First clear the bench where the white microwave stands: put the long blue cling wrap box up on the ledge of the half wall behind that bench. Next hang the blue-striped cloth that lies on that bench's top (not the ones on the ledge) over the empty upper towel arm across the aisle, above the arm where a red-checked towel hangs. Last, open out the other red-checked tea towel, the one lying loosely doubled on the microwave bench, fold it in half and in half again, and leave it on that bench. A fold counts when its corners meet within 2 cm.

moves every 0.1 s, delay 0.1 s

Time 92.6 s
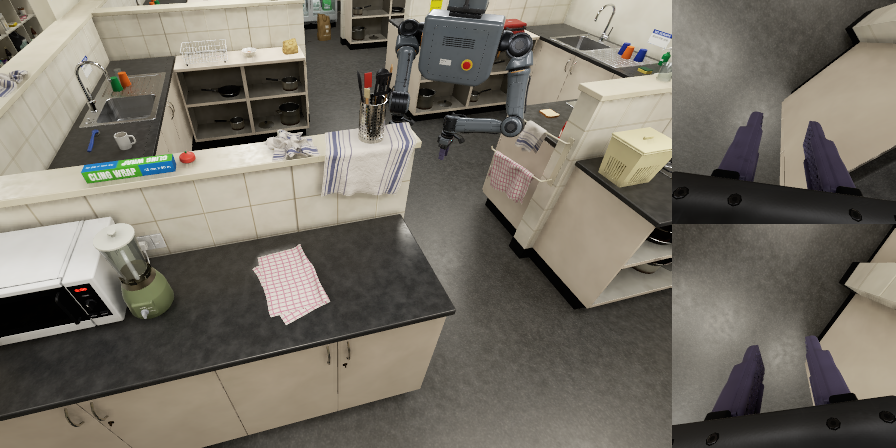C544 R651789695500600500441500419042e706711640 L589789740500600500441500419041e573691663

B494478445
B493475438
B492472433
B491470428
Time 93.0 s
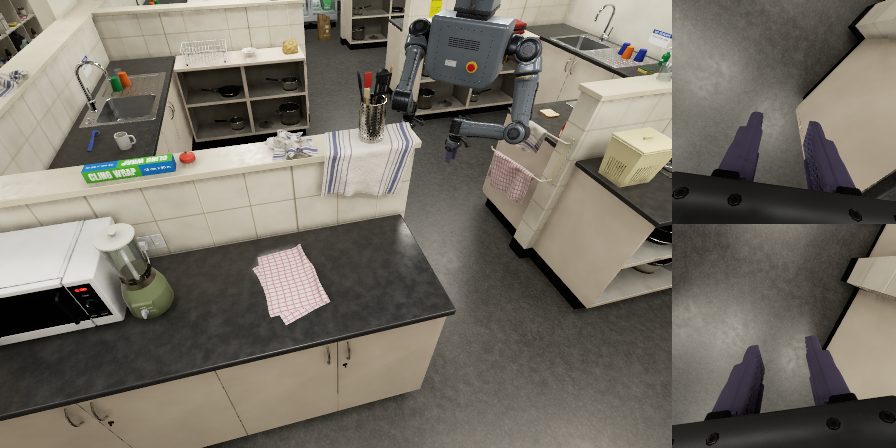C544 R660789685500600500427500432042e704711621 L608789742500600500427500432041e577691668

B490469424
B490469422
B491468421
B491468422
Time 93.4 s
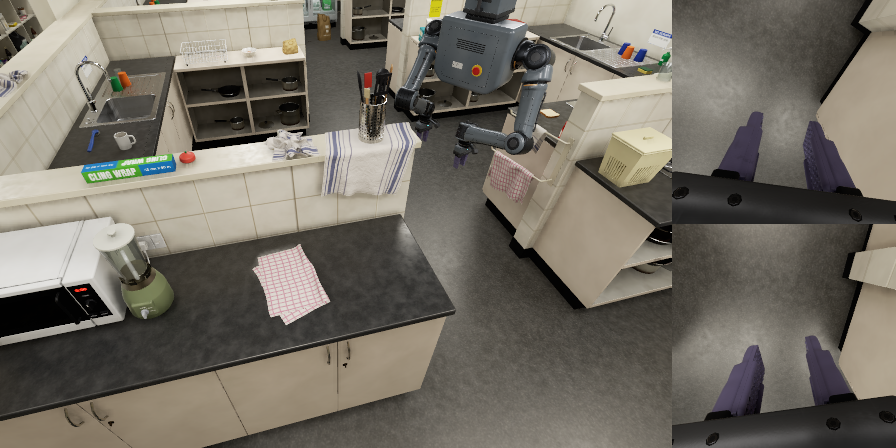C544 R669789670500600500413500451042e696711598 L631789738500600500413500451041e584691674

B490469424
B491470426
B492472430
B492474436
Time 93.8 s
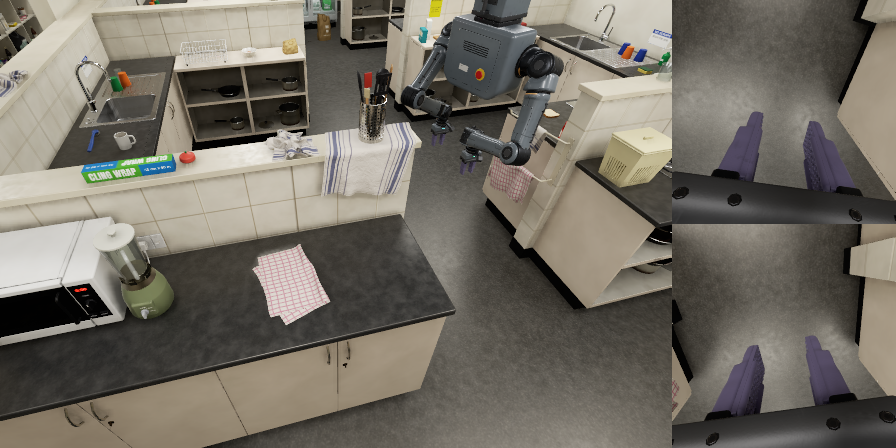C544 R673789656500600500405500469042e687711582 L650789730500600500405499470041e590691676

B493476443
B494480450
B496483458
B497487467
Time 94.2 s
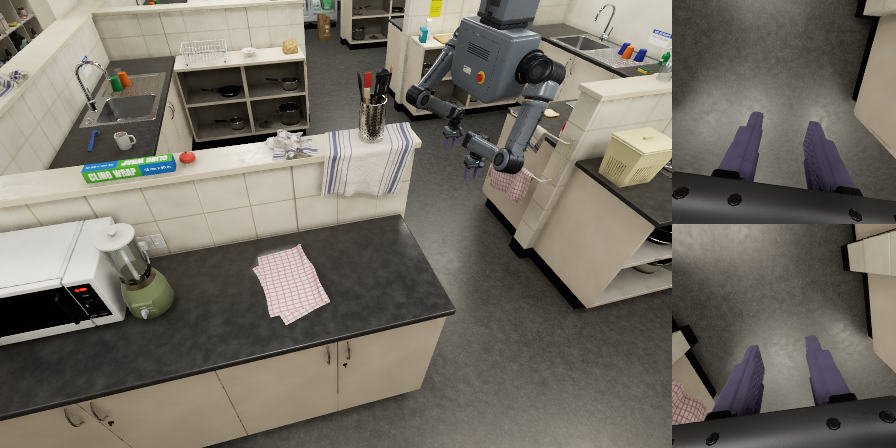C544 R675789643500600500401500487042e673711566 L666789720500600500401500488041e598691679

B498491477
B498495487
B499497496
B500494500
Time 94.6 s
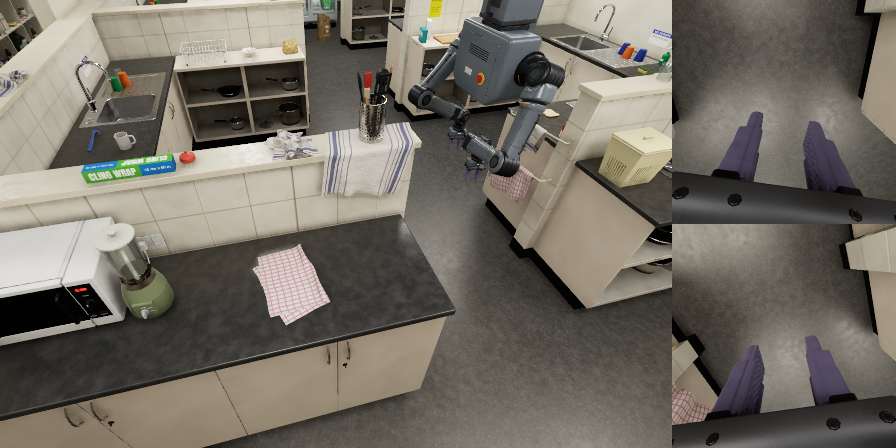C544 R675789640500600500400500492042e669711562 L669789717500600500400500492041e599691679

B500487500
B499479500
B498472499
B498465499
